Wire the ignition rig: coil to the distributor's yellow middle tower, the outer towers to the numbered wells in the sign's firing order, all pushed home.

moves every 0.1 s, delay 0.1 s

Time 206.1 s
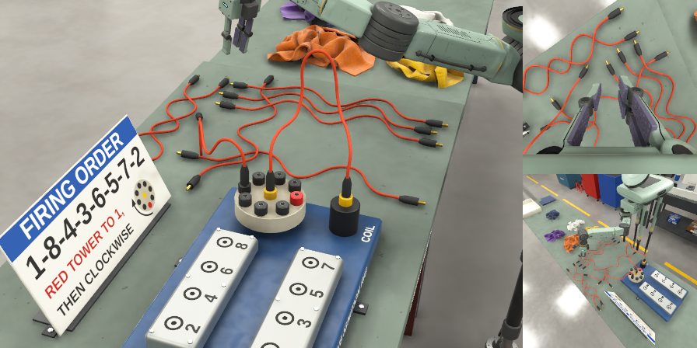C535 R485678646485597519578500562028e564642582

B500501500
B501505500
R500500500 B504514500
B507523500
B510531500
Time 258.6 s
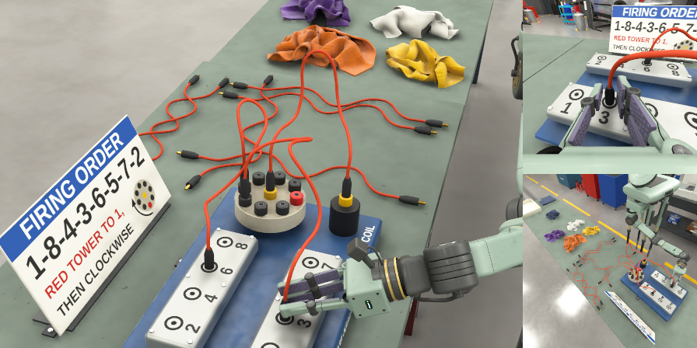C535 R514698452407536507508501600023e630704512

R528486499500501499505
R531483501501504497500
R531480508502509493500
R532479517504516487500
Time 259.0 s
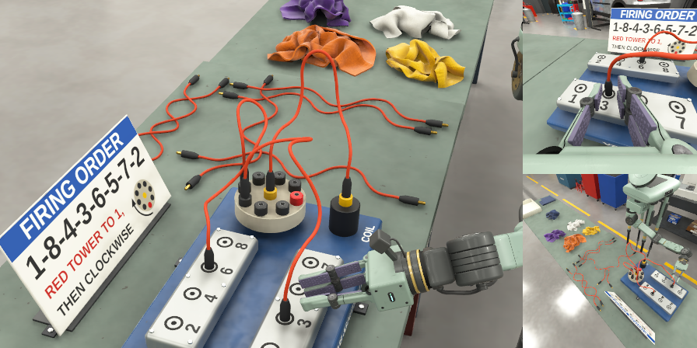C535 R526692453408538511512500599028e637701509

R534477529504522483500
R533477542503525480500
R528481552500523480500
R523485559498519482500
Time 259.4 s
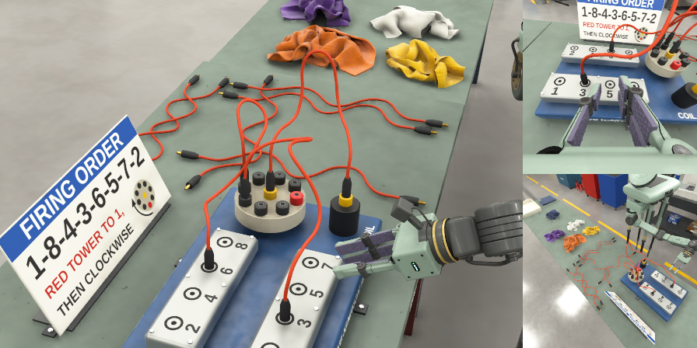C535 R539683466427557537539490592028e637686505

R519489563497515485500e510493497
R516491565497513487500e519488496
R514494566497511489500e519488496
R512495565497509490500e520484497
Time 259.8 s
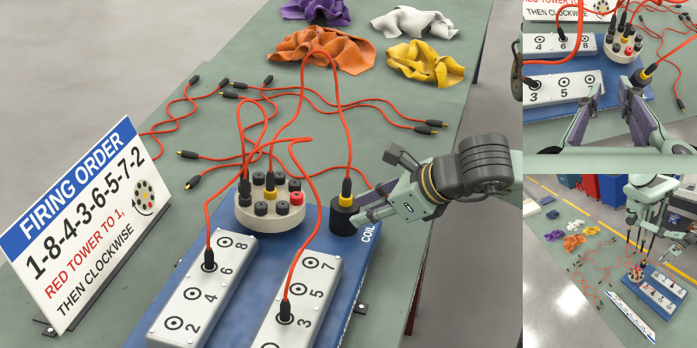C535 R546678491448572546553485583028e644682504

R511497567496507491500e517487498
R512498566495505491500
R512501564495504492500
R512503565495502492500
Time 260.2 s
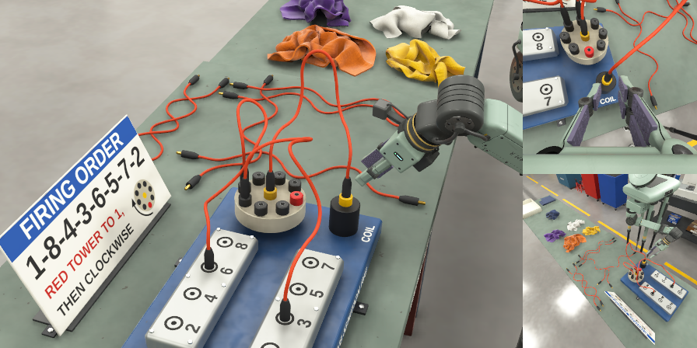C535 R551677519461581544558484580028e649678503

R512505565495500492500
R512507566494499492500
R512510564494497492500
R512512563493495492500
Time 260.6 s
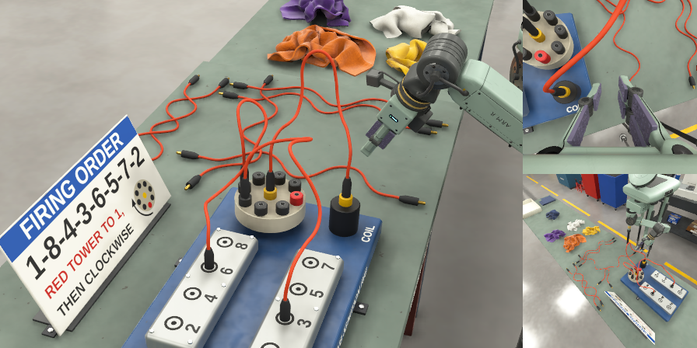C535 R556680545470588536556485582028e648673503

R514513563493494492500
R516514562493493492500
R519514561493494491500
R522513561492495490500
